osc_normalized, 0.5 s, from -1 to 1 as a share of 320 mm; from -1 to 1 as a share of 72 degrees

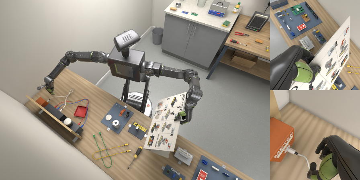R 401 -699 96, 29 18 -94, -25 -93 -26, 14, tips 18 26 106, 17 68 108, 6 43 74, -10 40 66, -21 39 59. L 412 502 405, 22 -66 -72, -49 -71 50, 0, tips 22 -46 121, 23 -59 124, 6 -52 122, -10 -43 56, -22 -42 51. Base. Camera 823 412 1364, -48 -22 -85, -33 94 -5

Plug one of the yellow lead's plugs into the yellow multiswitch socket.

[0.002, 0.001, 0.001, 0.000, 0.000, 0.000, 0.70, 0.000, 0.000, 0.000, -0.001, -0.004, 0.000, 0.000, 0.000, 0.000, 0.000, 0.000, 0.000, 0.000, 0.000, 0.000, 0.004, 0.000, -0.002, 0.000, 0.000, 0.000, 1.00, 0.000, 0.000, 0.000, 0.000, 0.000, 0.000, 0.000, 0.000, 0.000, 0.000, 0.000, 0.000, 0.000, 0.000, 0.000, 0.000, 0.000, 0.000]
